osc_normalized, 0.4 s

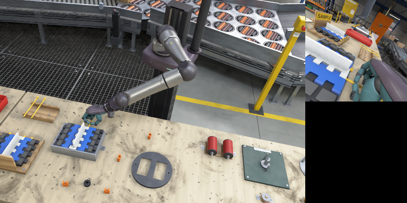R 608 -151 41, 28 -17 -95, 28 -93 25, 0, tips 18 36 106, 19 52 108, 7 44 66, -10 41 60, -21 40 54. Base. Camera 1389 470 1163, -68 -25 -68, -44 89 11

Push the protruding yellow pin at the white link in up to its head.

[-0.398, -0.101, 0.042, -0.018, 0.048, 0.051, 0.74, -0.007, -0.048, 0.005, -0.010, 0.082, 0.000, 0.000, 0.000, 0.036, 0.001, -0.005, 0.018, -0.003, 0.004, 0.007, 0.000, 0.000, 0.000]
